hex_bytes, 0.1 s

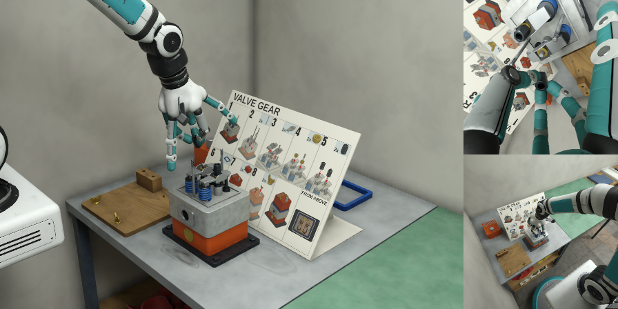R -88 505 1183, 22 95 24, -67 -3 75, 12, tips 0 -14 146, 96 -31 142, 9 12 146, -8 11 146, -90 -29 145. Base. Camera 755, -1 42 91, 100 1 0

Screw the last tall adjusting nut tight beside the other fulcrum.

7E77D98737FB921757FFF800800800800800800800800800800800800800800800800800800
